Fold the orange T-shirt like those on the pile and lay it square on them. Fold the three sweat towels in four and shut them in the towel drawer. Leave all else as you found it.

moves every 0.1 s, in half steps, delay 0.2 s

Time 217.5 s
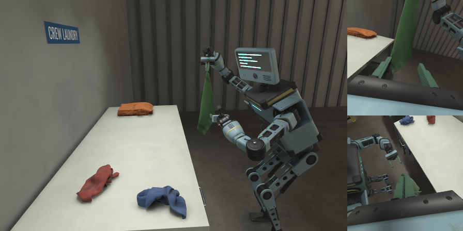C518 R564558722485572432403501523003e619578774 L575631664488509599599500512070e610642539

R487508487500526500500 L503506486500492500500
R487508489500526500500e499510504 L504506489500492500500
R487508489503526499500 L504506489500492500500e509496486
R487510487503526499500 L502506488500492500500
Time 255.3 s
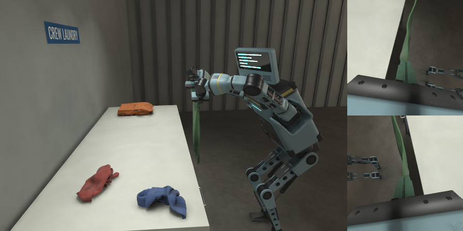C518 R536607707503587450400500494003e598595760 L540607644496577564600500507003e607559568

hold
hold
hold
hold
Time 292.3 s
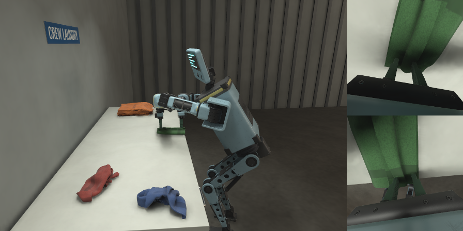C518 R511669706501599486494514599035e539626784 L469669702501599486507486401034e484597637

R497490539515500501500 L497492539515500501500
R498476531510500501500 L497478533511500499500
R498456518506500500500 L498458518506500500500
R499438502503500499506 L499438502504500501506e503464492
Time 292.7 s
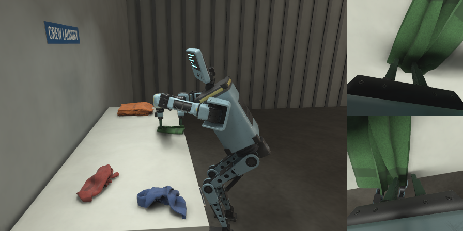C518 R510667715500600498494502600035e541622786 L469667711501600499508499400034e485598639

R501432477e474452483 L501430477e498452470
R503436454e462434468 L503434454e491454451
R505448436502500501500e455440453 L504446434e487460432
R505462430 L503460429e487466432
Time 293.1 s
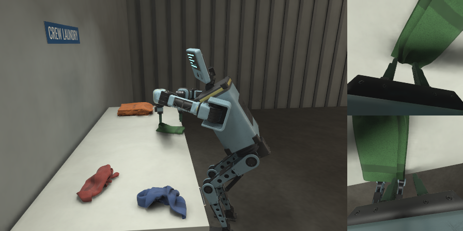C518 R510654714501600500494500600041e536612783 L469654710500600501508501400040e485589632

R503482454 L502482456
R503494486 L501496485
L501500503498500499500
L499500502
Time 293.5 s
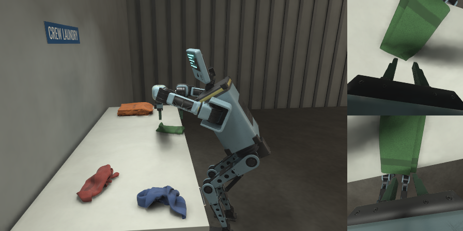C518 R511647702500600501494499600041e529606775 L470647698500600502508501400040e483584622

R499502497 L500502500500500500497
R498512493499506502500 L508508503501506496497
R499526489498514506503 L518518510500514494500
R501538484497522509500 L526530517501522490500
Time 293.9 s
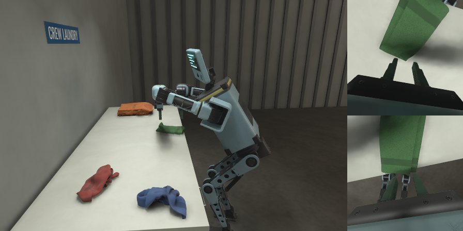C518 R511648702500600500495500600041e529607775 L470647698501600501507501400037e483585623

R500544481495526513500 L530538517502526488494
R499548483495528513500 L529542514503528486500
R498550487496526511500 L524544510504526489500
R499550489497518508500 L520550505503518492500e496528507
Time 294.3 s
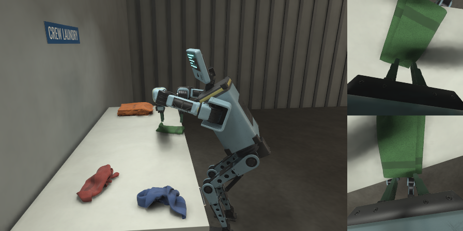C518 R511656698492600499512502599044e528612774 L475654702509600501490502401031e482592626

R501548492499508504500 L515550501501508496500
R499538496 L510540501
R501524498 L504530499
R500510500 L503516499500500500500
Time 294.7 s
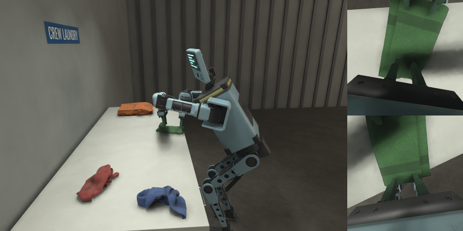C518 R511667696487599499523504597044e528618773 L479665703514599501479504402031e481598627

R500504500
hold
hold
hold
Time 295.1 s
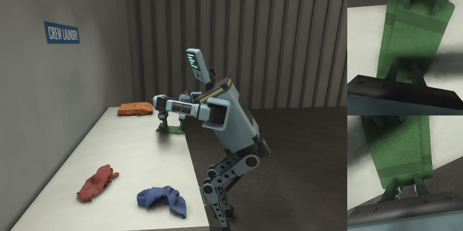C518 R511670696487599499523504597044e528619773 L480668703514599501479504402031e481599627

R500502500
hold
R500504500
R500506500
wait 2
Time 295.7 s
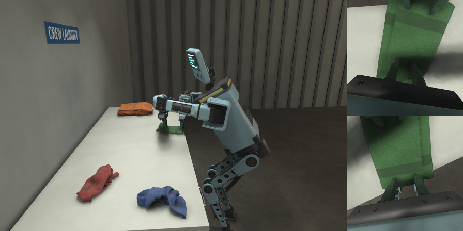C518 R511670696487599499523504597043e528620773 L480668703514599501479504402031e481599627

R500502500
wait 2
R500504500
hold
L499502502
hold
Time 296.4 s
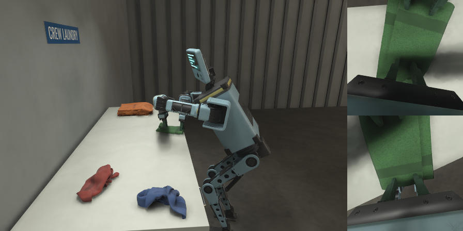C518 R511671696487599499523504597043e528620773 L480668702514599501479504402031e481599627

R500504500 L500502500
hold
L498502499
L493502502
R500504500 L490502503
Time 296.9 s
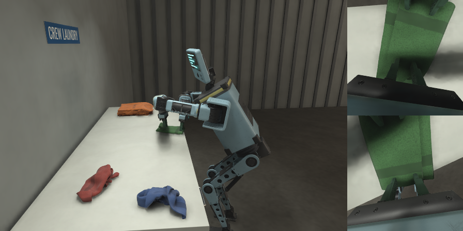C518 R511671696487599499523504597043e528620773 L480668703514599501479504402031e480599627

L489502502
L487502502
R500504500 L484502503
L484502505
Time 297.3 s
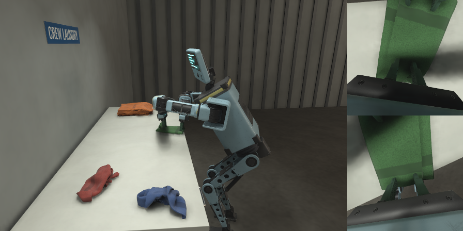C518 R511671696487599499523504597043e528620773 L477669703514599501479504402031e481600628

L484502505500500500497
L484502503500500500496
L484502503
L484500505500500500503
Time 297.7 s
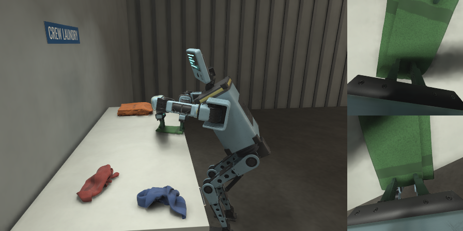C518 R511671696486599499523504597043e528620773 L474669704514599501479504402027e481602629

R500506500 L484500505
L484502505
R500504500500500500500 L482502502
L482502502
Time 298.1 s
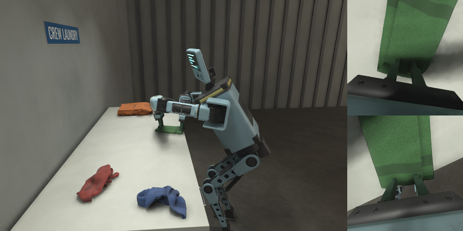C518 R511671696486599499523504597043e528620773 L471669705515599501479504402030e481603631

L482502504
L482502504
L482502504
L484502503
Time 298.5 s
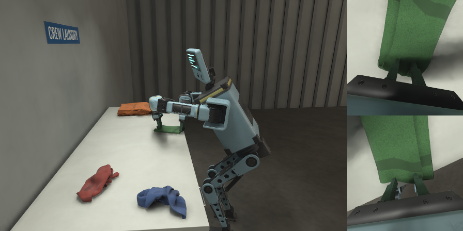C518 R510671696486599500523504597043e528620773 L467669706515599501479505402030e482604632

R503506499 L485502501
L487502502
hold
hold
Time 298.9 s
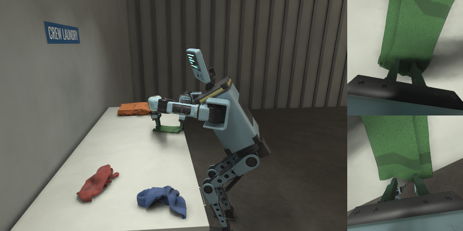C518 R510671696486599500523504597043e528620773 L465669706515599501479505402030e482605634

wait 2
R504484501 L496484499
R504460501 L496464499
R502438501 L499444497499500504500
R502426501499498497500 L503434497499496504504
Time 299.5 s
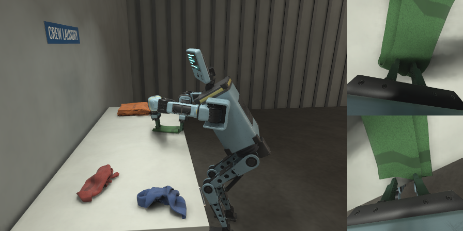C518 R511669696486599499523504597044e528618773 L465667706515599501479505402030e482603633

R503436503499490496500e498480499 L505438491498482506500e501456485
R506454508502484494503e502468505 L504452482496470505505e500456477
R507464511502480494500 L505458474496466505500
R506466515502480494500 L508462465498466506504
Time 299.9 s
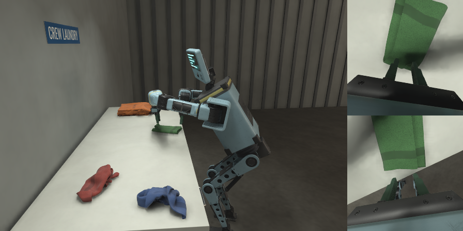C518 R512655697489599498518504598045e527611773 L465654705511599501488503401037e482594630

R508472520503480492500 L510466457498466506500
R507474522504480495500 L509466448497464503503
R507476523504480495500 L511470443497464503500e501462441
R508478526502478494503 L512474439496466505504
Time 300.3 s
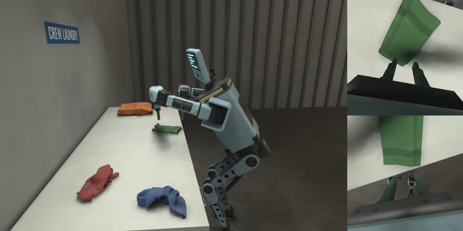C518 R513647700493600498502502600047e530607776 L467645696506600502515501401044e481587619

R507482528502478494500e520478522 L512476439496466505500
R505484529503480492503e521468520 L511478436496464505500
R502482526502480494500e518478517 L513480437497466503500
R502482526501480496500e516488514 L513484437497466503504
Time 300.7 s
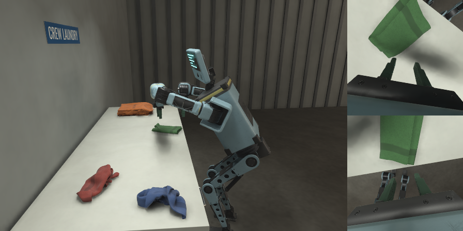C518 R515643706498600499486501599050e534602781 L470640683502600501541500409048e483579605

R499484527501482496500e516496516 L514484439499464502500
R499486529503482499503e516498516 L516486440500464500500
R498486531502482501500e523486520 L517490436498466499500
R495484532500484500500e528474522 L518486434498466499500e510508434
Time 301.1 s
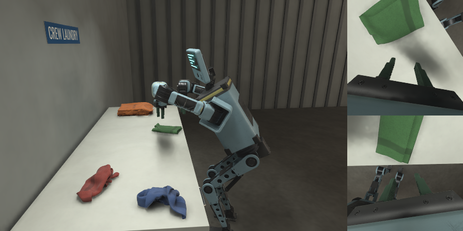C518 R515639712501600500471501596053e538601784 L473636669499600500564500423052e485575591

R495484534500484500500e528484522 L519486431500464500500
R497486535500482500500e525496519 L520490429501464498504e515520431
R496486537500482500500 L523488427499464497500e516528429
R493488538502482501504 L523490426498464499500e520528429
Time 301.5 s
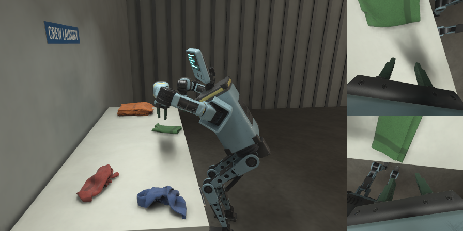C518 R514635720501600500459500591053e544598789 L477633654499600500583501444053e489577576

R493488540502482501500e528490518 L522492423500466500500e531518426
R495488540500482500500e533482520 L523492419500466500500e540514425
R494490542500484500500e532490519 L526492418498464499500e538532426
R492492544500484500500 L526494418498464499504
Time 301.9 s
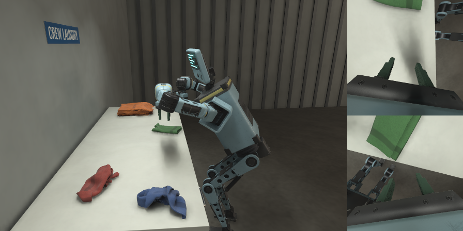C518 R513633728501600500446500584057e550596794 L482631637500600500595500468056e495582559

R489494545502482501500 L525496415499466497500
R492494542502482501503 L526496418501468498500
R495494534500488500500 L522498436500474500500
R494498523500492500500 L513500456498482499500
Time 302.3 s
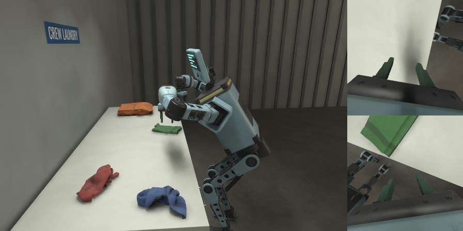C518 R511631738501600500435500576057e556597797 L488630619500600500600500494060e507590543

R496500511 L505500479
hold
L500500500500500500500
R500500500
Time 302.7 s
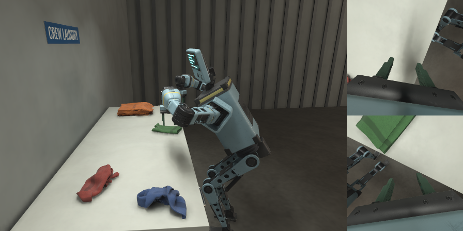C518 R511630742501600500431500573060e558598798 L490630610500600499600500506060e511593539

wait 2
B499501500
B499502501
B499505502
B498508503
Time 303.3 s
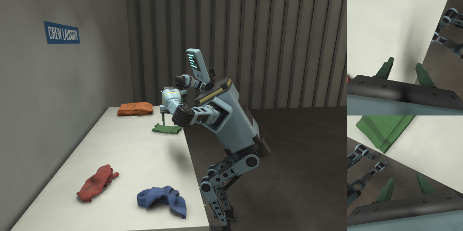C518 R511630742501600500431500573060e558598798 L491630610500600499600500506060e511593538

B497511504
B496513505
B496516506
B496518507
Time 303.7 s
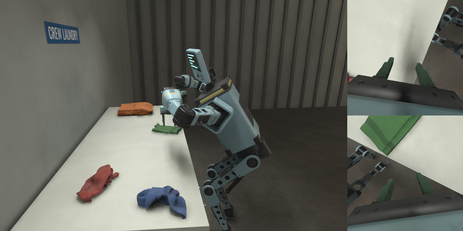C518 R510630736501600500431500572060e556598793 L491630604500600499600500507060e513593533

B495520508
B494523509
B493525510
B493527511
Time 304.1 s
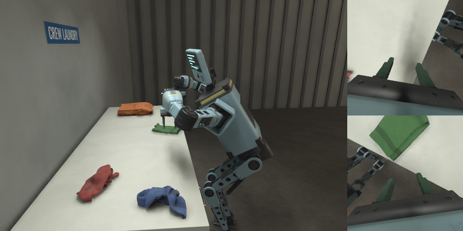C518 R507630725501600500429500570060e552598782 L492630592500600499600500509060e515593521

B492529511
B492530512
B492532513
B491533513
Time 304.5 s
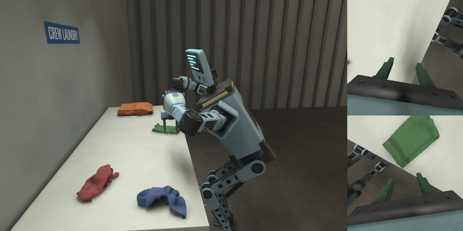C518 R505630708501600500426500568060e548598768 L494630575500600499599500513060e520593505

B490535513
B490536514
B490537515
B490538515
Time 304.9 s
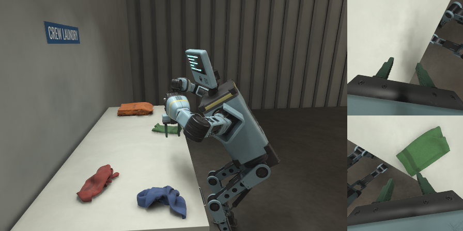C518 R503630689501600500424500565060e543598750 L498630555500600499599500517060e526593487

B490539515
B490539515
B490539515
B490539515
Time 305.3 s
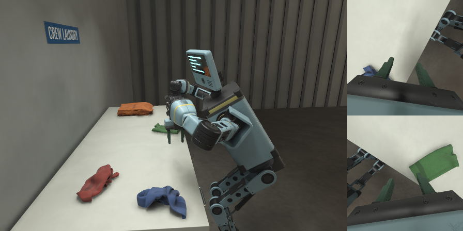C518 R501630666501600500421500561060e538598729 L502630533500600499598500522060e534593466

B489539515
B489538515
B490538515
B490538515
